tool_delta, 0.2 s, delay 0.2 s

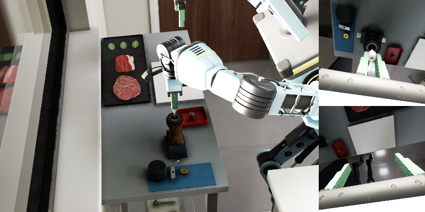R 30 917 1599, -1 100 -1, -10 0 100, 110. L -3 1027 1224, 0 100 1, -6 -1 100, 17. Camera 1235, -3 65 76, 100 5 0

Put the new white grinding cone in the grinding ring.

R500500500 L500500508500500474483
